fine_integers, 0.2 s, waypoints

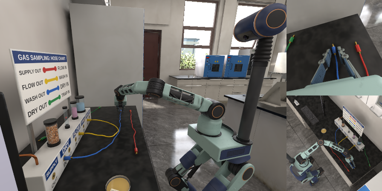R 509 -530 24, -6 -64 -77, -100 10 0, 28. Base. Camera 619 618 456, -26 -93 -25, -96 26 2
50939,-53002,2425,17198,-18953,6209,2796,0,0,0

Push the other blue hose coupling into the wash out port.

51067,-52925,2330,17160,-18992,6200,2157,-1,1,1
